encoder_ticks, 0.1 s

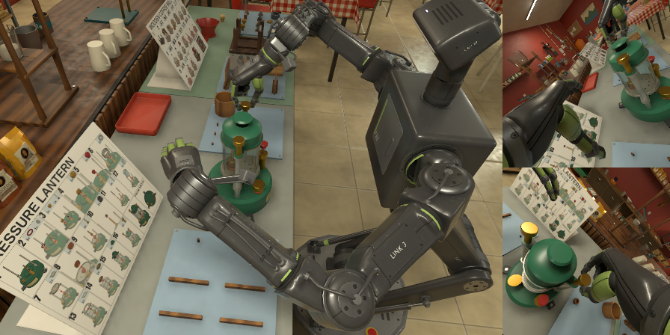R joints 109 35 -82 111 77 -89 66, 468 -75 270, 0 -2 -100, 98 17 0, 10, tips 9 29 124, 21 63 125, 7 45 70, -10 42 63, -21 40 57. L joints 78 49 -54 79 115 -69 -41, 564 188 244, 13 -35 -93, -36 85 -37, 96, tips 15 24 116, 21 -118 117, 4 -118 118, -12 -119 114, -28 -114 95. Torso joints 338. Base. Camera 411 702 808, 3 -71 -71, -99 -9 5
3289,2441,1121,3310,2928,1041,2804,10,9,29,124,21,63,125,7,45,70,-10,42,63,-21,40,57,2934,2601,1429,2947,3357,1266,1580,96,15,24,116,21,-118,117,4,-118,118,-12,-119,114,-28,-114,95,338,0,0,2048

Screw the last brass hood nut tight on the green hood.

3289,2440,1121,3310,2928,1040,2804,0,18,41,121,18,52,122,7,45,69,-10,42,62,-21,40,57,2934,2602,1429,2947,3357,1266,1580,96,16,24,116,21,-118,116,4,-118,118,-12,-119,114,-28,-116,93,338,0,0,2048
